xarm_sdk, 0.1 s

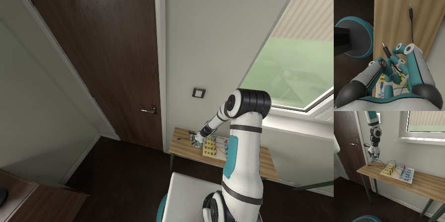R 502 88 142, -3 24 -97, 68 -71 -20, 15, tips 0 27 100, 24 -8 146, 9 5 144, -8 4 144, -23 -8 146. Base. Camera 20 207 1016, 65 17 -74, 25 -97 0
arm.set_servo_cartesian([501.8, 88.2, 141.9, -168.5, -8.3, 42.3])
arm.set_gripper_position(80)
arm.move_thumb(0.0, 27.5, 99.9)
arm.move_index(23.7, -7.9, 146.2)
arm.move_middle(8.6, 4.6, 144.2)
arm.move_ring(-8.0, 4.4, 144.2)
arm.move_little(-23.3, -7.8, 146.2)
base.move(0.0, 0.0, 0.0)

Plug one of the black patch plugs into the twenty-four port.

arm.set_servo_cartesian([497.8, 56.0, 153.0, -177.1, -8.4, 48.1])
arm.set_gripper_position(0)
arm.move_thumb(0.0, 27.5, 99.0)
arm.move_index(23.6, -7.9, 146.3)
arm.move_middle(0.5, 3.9, 141.3)
arm.move_ring(0.0, 2.9, 141.0)
